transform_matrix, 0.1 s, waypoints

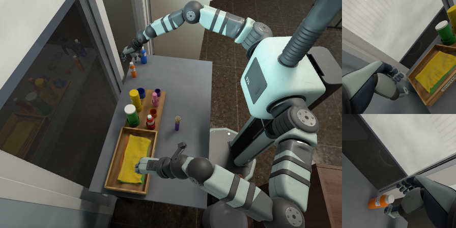R 675 -405 129, -1 -1 -100, 98 -21 0, 54, tips 12 6 105, 18 72 105, 3 72 105, -10 73 102. L 564 276 257, 13 -5 -99, -96 25 -14, 24, tips 12 -21 104, 17 -58 105, 3 -58 105, -10 -58 102. Base. Camera 500 461 971, -5 -50 -87, -100 7 1
right matrix: 0.211 0.977 -0.005 0.675 0.977 -0.211 -0.008 -0.405 -0.009 -0.003 -1.000 0.129; gripper: 0.054; thumb: 0.012 0.006 0.105; index: 0.018 0.072 0.105; middle: 0.003 0.072 0.105; ring: -0.010 0.073 0.102
left matrix: -0.258 -0.957 0.132 0.564 -0.966 0.254 -0.048 0.276 0.013 -0.140 -0.990 0.257; gripper: 0.024; thumb: 0.012 -0.021 0.104; index: 0.017 -0.058 0.105; middle: 0.003 -0.058 0.105; ring: -0.010 -0.058 0.102
base: 0.000 0.000 0.000

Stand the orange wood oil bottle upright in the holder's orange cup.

right matrix: 0.212 0.977 -0.004 0.675 0.977 -0.212 -0.009 -0.406 -0.009 -0.002 -1.000 0.093; index: 0.018 0.073 0.105; middle: 0.003 0.073 0.105
left matrix: -0.258 -0.957 0.133 0.563 -0.966 0.254 -0.048 0.277 0.012 -0.140 -0.990 0.257; gripper: 0.025; thumb: 0.013 -0.020 0.105; middle: 0.003 -0.059 0.106; ring: -0.010 -0.057 0.102
base: 0.000 0.000 -0.001
